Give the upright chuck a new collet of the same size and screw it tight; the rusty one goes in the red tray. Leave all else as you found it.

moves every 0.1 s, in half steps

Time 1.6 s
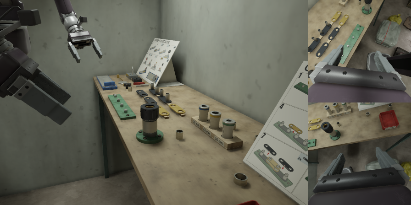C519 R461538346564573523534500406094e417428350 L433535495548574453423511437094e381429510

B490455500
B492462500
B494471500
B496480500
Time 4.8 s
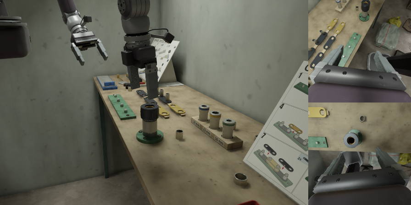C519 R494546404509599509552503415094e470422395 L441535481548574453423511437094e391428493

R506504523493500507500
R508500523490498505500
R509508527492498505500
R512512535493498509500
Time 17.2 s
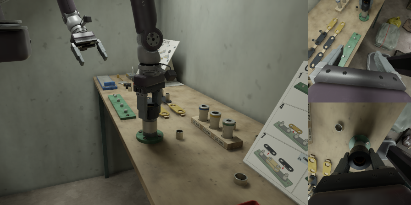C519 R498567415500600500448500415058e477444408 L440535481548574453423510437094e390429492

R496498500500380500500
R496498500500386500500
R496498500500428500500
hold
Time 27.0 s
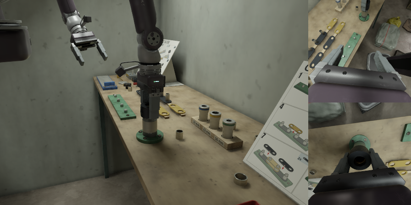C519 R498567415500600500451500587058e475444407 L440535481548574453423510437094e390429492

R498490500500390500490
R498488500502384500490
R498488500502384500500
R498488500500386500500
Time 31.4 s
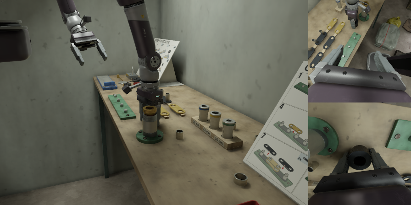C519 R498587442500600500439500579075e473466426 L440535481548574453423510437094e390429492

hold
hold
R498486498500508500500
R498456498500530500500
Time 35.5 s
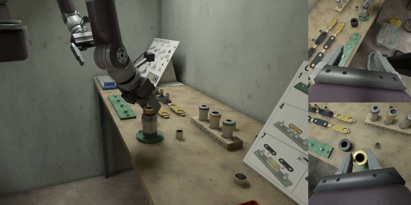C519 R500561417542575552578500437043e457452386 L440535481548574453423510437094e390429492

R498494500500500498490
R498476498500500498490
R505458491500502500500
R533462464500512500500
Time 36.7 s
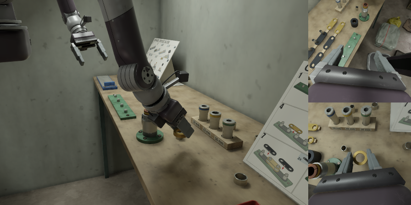C519 R523573393553575540559500419043e466465375 L440535481548574453423511437094e390429492

R494566501
R496546500
R496532500
R496516500
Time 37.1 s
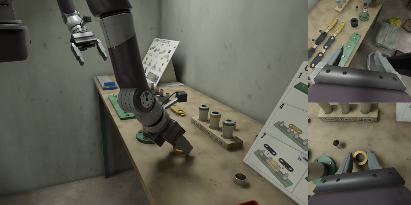C519 R523584393554575539559500419043e468476374 L440535481548574453423511437094e390429492

hold
hold
R496500502500500500515
hold
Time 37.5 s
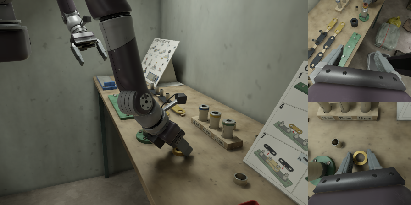C519 R523585393554574539559500419056e468476374 L440535481548574453423511437094e390429492

hold
R500498500
R500494500
R500466500
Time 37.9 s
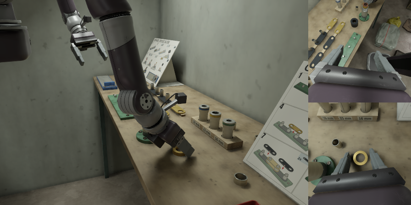C519 R523584393554575539559500419058e468476375 L441535481548574453423510437094e390429492

R498434500
R498406500
R492392505500498500500
R480396518502492498500
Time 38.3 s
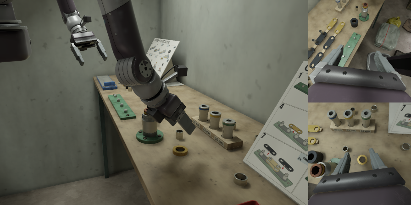C519 R522564394554574539559499419058e465460375 L440535481548574453423510437094e390429492

R463412536502488498500
R442444558504480498500
R425474576506474497500
R422492578506474495500
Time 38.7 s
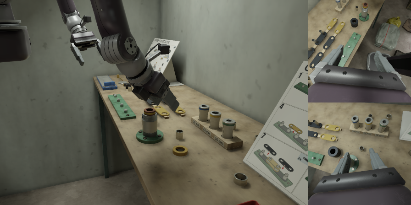C519 R510554407549572548570500429058e458448380 L440535481548574453423510437094e390429492

R429500572506476495500
R445516552506482497500
R461534532504488498500e513532511
R480540516e527532505
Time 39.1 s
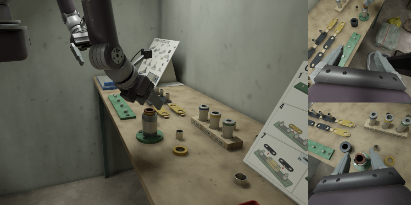C519 R500559416545570555578499437058e456451384 L440535481549574453423511437094e390429492

R492534505
R498518500
hold
hold
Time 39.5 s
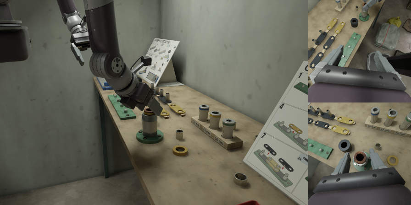C519 R500563417545570556578500437058e459455384 L440535481548574453423510437094e390429492

R496498500
hold
hold
hold
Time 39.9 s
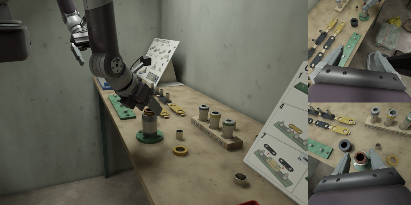C519 R500563417545570556578500437058e459455384 L440535481548574453423510437094e390429492

hold
R496498498500500500460
R496498500500500500460
R498498500500500500460
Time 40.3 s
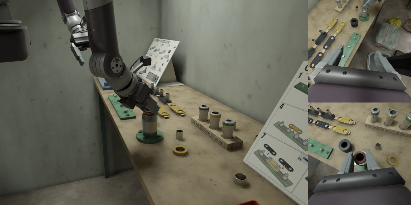C519 R500563417545570556578500437036e459455384 L440535481548574453423511437094e390429492

hold
R498494500
R498472500
R498442500
R500410498
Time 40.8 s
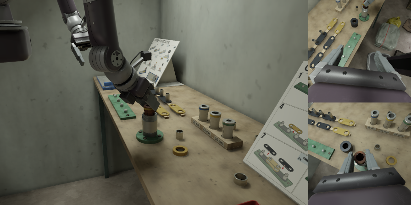C519 R500558417545570555578500437037e457450384 L441535481548574453423510437094e390429492

R503394488500502500500
R519422452498514502500
R539462412496526504500
R551494388497532506500
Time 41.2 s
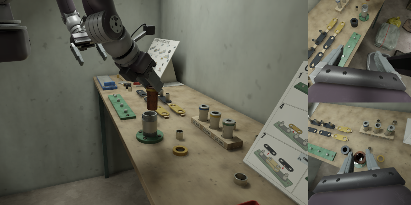C519 R504542407549572550571500430037e452436380 L440535481549573453423511437094e390429492

R556510380495536507500
R554516378494538505500
R552514378496538502500
R550512378496538500500
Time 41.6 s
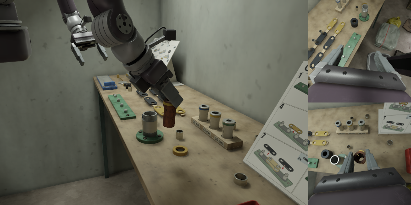C519 R516546382557575535551501414036e456439370 L441535481548574453423510437094e390429492

R550512378496538498500
R550512378498538496500
R552512378499538494500
R552512378499538494500
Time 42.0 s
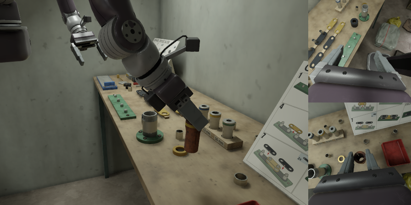C519 R527549356565574518527500404036e459445360 L440535481548574453423510437094e390429492

R550512378499538494500
R548512380499534492500
R546516385501528490500
R542520397501520492500
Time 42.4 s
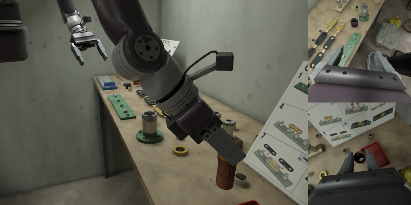C519 R538553332571571503504500400036e463455351 L440535481548574453423511437094e390429492

R535522412500512496500
R527520429
R519514446
R507506469
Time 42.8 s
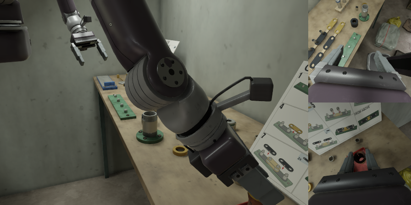C519 R545558316572570499499500400036e466465343 L440535481548574453423511437094e390429493

hold
hold
hold
R498496500
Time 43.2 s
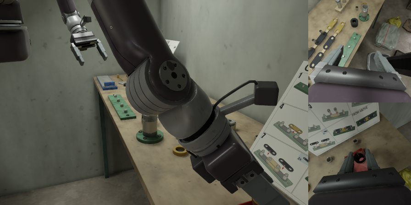C519 R545558315572570499498500400036e466466342 L440535481548574453423510437094e390429493

hold
hold
hold
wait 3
R498494500
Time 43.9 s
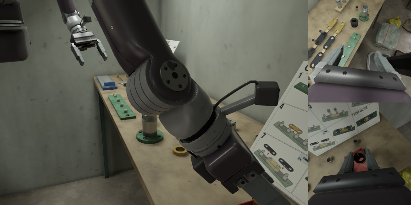C519 R545558315572570499498500400036e467466342 L440535481548574453423510437094e390429493

hold
hold
R496496502
hold
R489500509
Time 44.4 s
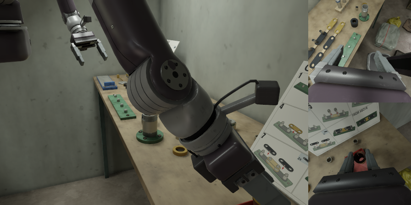C519 R545558315572570499498500400036e467465343 L440535481548574453423510437094e390429493

R478510522
R476524525
R486538516
R492544505
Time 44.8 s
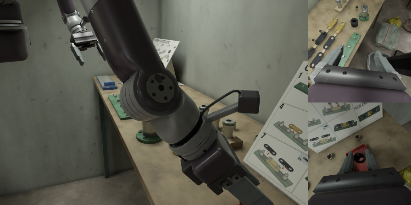C519 R542564319572570499498500400036e466469344 L440535481548574453423510437094e390429493

R496536500
R496520500
R496504500
hold
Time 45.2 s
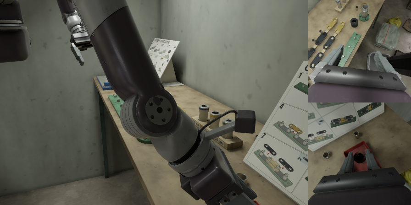C519 R542569319572569499498500400037e466474344 L440535481548574453423511437094e390429493

hold
hold
R498498500500500500500
hold
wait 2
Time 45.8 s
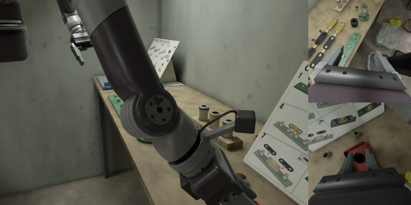C519 R542569319572569499498500400036e466474344 L440535481548574453423510437094e390429493

R498498500500500500520
R498500500
hold
R496498502
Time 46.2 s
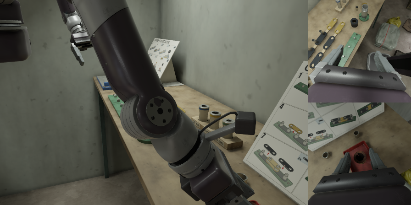C519 R542569319572569499498500400056e466474344 L440535481548574453423510437094e390429493

R496484504
R497452508500498500500
R497436528500494500500
R497450571500486502500
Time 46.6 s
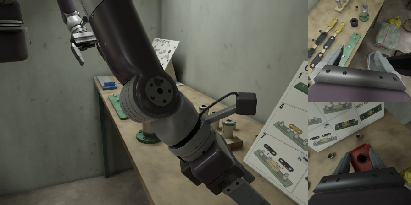C519 R542562321572569500500500400056e465466345 L440535481548574453423510437094e390429493

R499472607500478502500
R498486621500476502500
R499490625500476500500
R499492625500474500500
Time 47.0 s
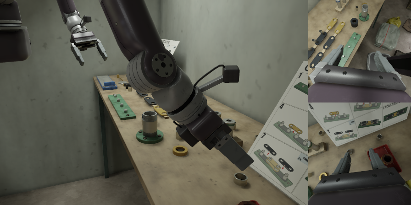C519 R542558345570570511516499401056e466460356 L440535481548574453423510437094e390429492

R499490625502474500500
R501492625502474500500
R505494624502474498500
R509496624502474498500
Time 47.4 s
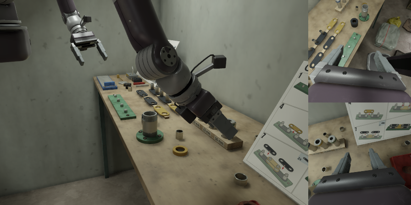C519 R543557372567570524533500406056e468458368 L440535481548574453423511437094e390429492

R515496623502474500500
R520500621500474500500
R526502618500474500500
R528504616502474500500
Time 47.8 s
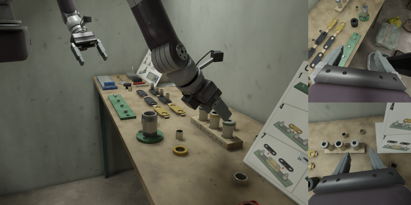C519 R548557397562570535550499414056e473459380 L440535481548574453423511437094e390429492

R527504610502476498500
R526504598502480498500
R521502584502482498500
R515500567502486498500
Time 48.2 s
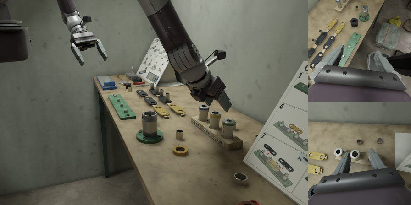C519 R554559418556569545563500422056e478464389 L440535481548574453423510437094e390429492

R511500547502490498500
R504498524
R499496506500498500500
R498496500
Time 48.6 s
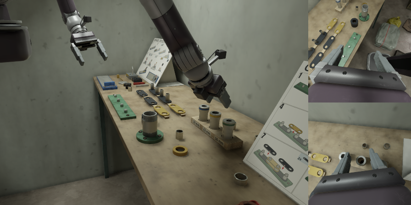C519 R555559424554569548566500425056e479466392 L440535481548574453423510437094e390429492

hold
hold
hold
R496512500
R494528499
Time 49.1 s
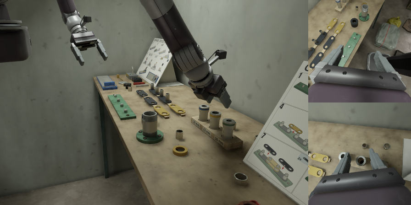C519 R555560424554569548567500425056e480467392 L440535481548574453423510437094e390429492

R494532499
R494530499
R494524499
R494516499
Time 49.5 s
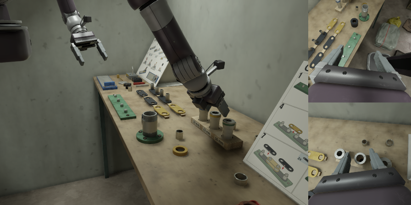C519 R555567424554569548567500425056e480473392 L440535481548574453423510437094e390429492

R496506498
hold
R496498500
hold
R498496500500498500460
